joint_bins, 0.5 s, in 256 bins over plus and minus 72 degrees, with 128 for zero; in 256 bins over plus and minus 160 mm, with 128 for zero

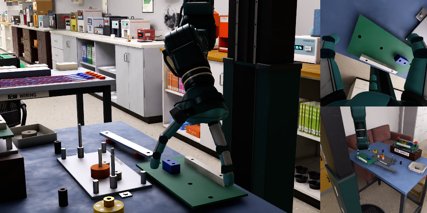R joints -55 5 92 26 -65 138, 265 336 902, 0 0 -100, 4 -100 0, 148, tips 0 -92 148, 79 45 149, -79 46 149. Torso joints 843. Base. Camera 681 1061 1202, -40 -89 -21, -91 41 -1

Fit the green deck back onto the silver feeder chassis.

128 129 112 132 141 120 255 128 134 132 122 125 131 133 125 131 128 128 128 128
